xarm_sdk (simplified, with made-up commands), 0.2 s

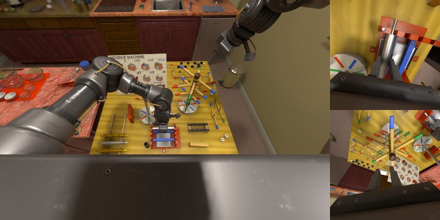R 568 -222 430, 35 18 -92, -70 71 -12, 26. L 370 10 79, 0 0 -100, -100 -3 0, 23. Base. Head 0 60. Camera 117 0 753, 50 0 -87, 0 -100 0
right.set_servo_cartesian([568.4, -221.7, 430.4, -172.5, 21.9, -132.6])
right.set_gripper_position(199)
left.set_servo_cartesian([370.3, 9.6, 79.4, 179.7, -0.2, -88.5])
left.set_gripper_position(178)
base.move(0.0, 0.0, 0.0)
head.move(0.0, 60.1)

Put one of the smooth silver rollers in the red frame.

right.set_servo_cartesian([568.4, -221.8, 430.3, -172.5, 21.9, -132.6])
left.set_servo_cartesian([369.5, 9.4, 79.2, 179.7, -0.2, -88.5])
left.set_gripper_position(294)
head.move(0.0, 60.0)
